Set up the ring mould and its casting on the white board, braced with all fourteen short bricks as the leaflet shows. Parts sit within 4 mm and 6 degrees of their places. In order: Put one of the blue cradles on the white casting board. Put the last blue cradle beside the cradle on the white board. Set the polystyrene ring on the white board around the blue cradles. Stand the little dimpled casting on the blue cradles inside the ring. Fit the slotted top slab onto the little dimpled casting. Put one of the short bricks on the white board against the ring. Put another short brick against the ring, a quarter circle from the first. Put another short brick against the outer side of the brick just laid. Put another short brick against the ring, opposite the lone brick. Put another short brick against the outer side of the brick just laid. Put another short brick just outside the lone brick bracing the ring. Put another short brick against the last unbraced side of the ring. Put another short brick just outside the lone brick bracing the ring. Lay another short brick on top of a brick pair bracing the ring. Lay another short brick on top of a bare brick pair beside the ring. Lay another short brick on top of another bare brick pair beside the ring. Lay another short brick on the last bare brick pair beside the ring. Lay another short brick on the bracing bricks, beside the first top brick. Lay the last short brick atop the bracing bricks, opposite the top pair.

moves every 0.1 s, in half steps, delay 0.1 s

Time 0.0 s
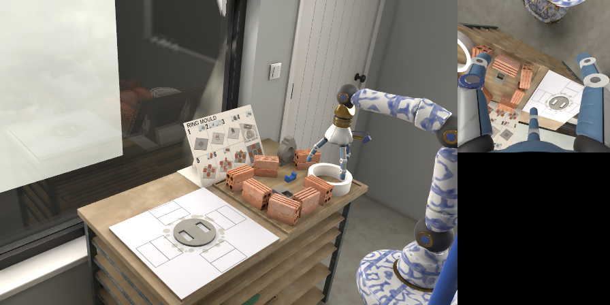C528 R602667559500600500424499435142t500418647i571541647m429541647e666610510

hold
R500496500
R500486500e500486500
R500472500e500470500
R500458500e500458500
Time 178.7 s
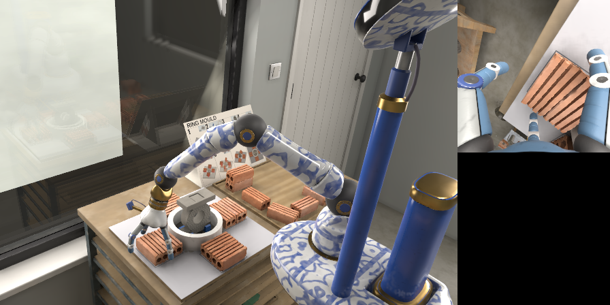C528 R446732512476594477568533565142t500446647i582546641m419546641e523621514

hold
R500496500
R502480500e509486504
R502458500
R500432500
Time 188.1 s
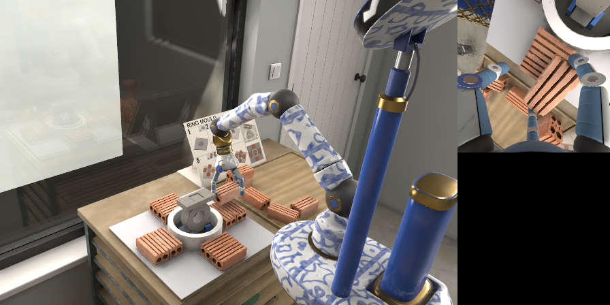C528 R516716580524594475435535567117t500446647i564533649m434534649e550613548

hold
hold
hold
R496506491501500504500
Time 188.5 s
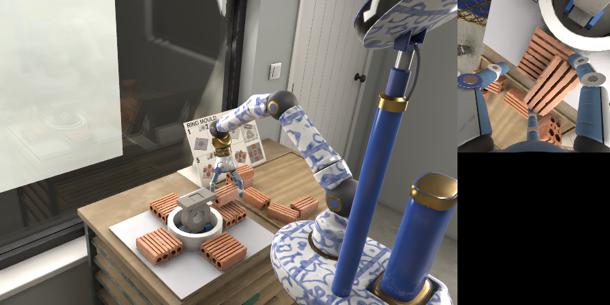C528 R516717580524594475435535568117t500446647i564533649m434534649e550613548

R491512484501498506500
R491512484
R492508489
R495508493
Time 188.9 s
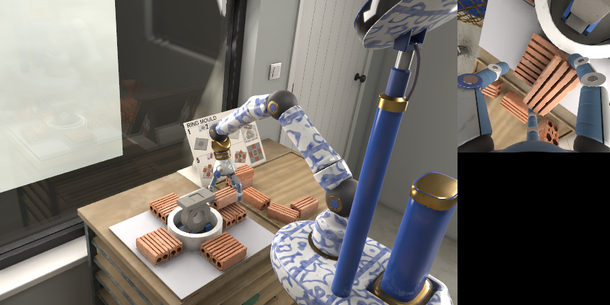C528 R514719577522594475434533567117t500446647i564533649m434534649e549613548

R495508497
hold
R500500498
hold
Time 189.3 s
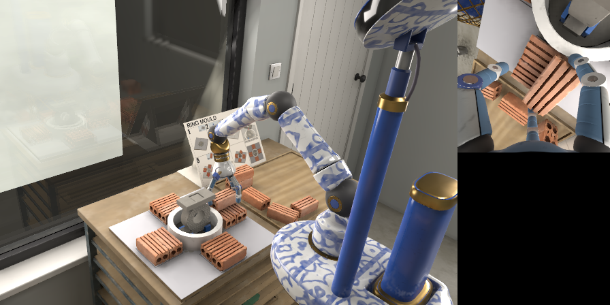C528 R514721577522594476434533567117t500446647i564533649m434533649e548614547

hold
R500500500500500500500
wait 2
Ri507504498m492505497
Ri512507496m487508495
Ri515509494m484510492
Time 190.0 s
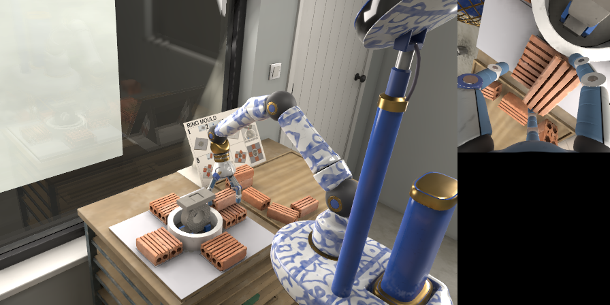C528 R514721577522595476434533568121t500446647i566534649m431535649e548614547

R500502500i513508494m486509492
Ri510508494m493507495
Ri504506497m499504498
hold
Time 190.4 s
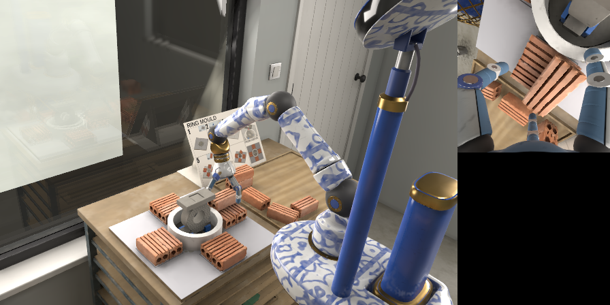C528 R514721577522595476434533568142t500446647i582544642m416546641e548614547

Rm502500500
Ri499500500
hold
Rm500501500
hold
R500496500
R500482502
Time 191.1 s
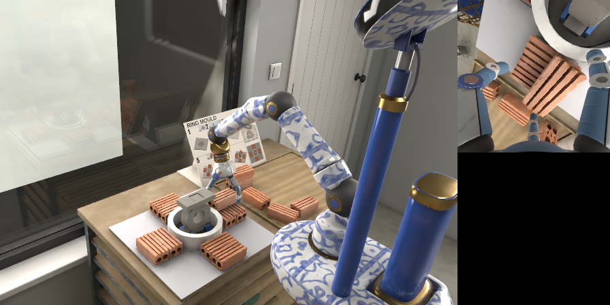C528 R514721577522595476434533568142t500446647i581546641m418547641e548614547

R503466505
R511454526
R518450551502502502500
R528466580505504505500
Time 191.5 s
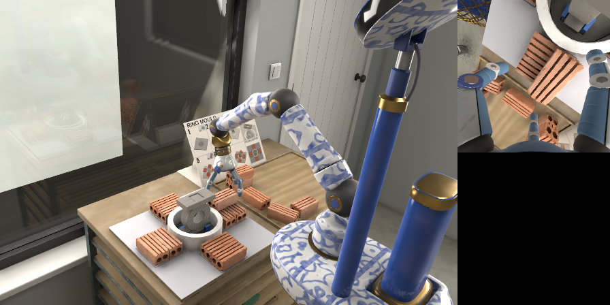C528 R515714580522595476434532568142t500446647i581546641m419547641e550611547

R539486600507506505500
R542496610507506505500
R541496612509506506500
R541496612509506506500
